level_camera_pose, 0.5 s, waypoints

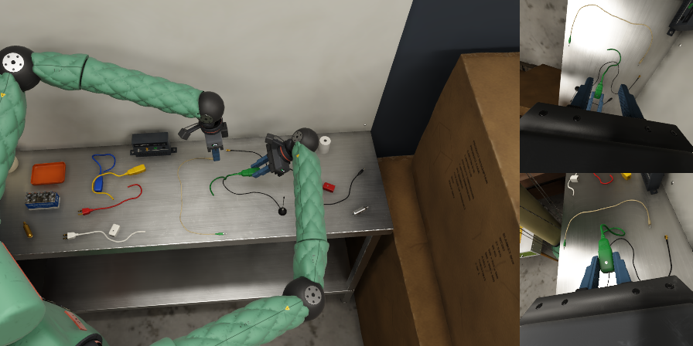R 10 1496 948, -74 66 -10, -14 0 99, 24. L -118 1352 929, 3 100 0, -20 1 98, 46. Camera 1624, 1 85 53, 100 -2 0
R502874487426566490486500599024 L471838482503600500480501598046

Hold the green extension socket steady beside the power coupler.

R521896492426567492489500599000 L470838482502600500480500598046
